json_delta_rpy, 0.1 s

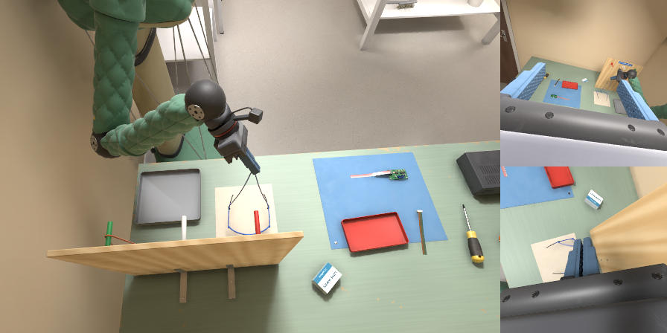R 433 -665 345, 55 -31 -77, 5 -91 40, 2. L 723 108 875, 15 -97 -21, -99 -16 3, 110. Camera 452 -1020 996, -4 48 -88, 100 10 1

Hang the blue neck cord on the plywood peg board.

{"right": {"position": {"x": 1.6, "y": -5.8, "z": 14.3}, "rotation": {"roll": -0.6, "pitch": 0.0, "yaw": -0.3}, "grip": 0.05}, "left": {"position": {"x": 0.0, "y": -0.2, "z": 0.0}}}
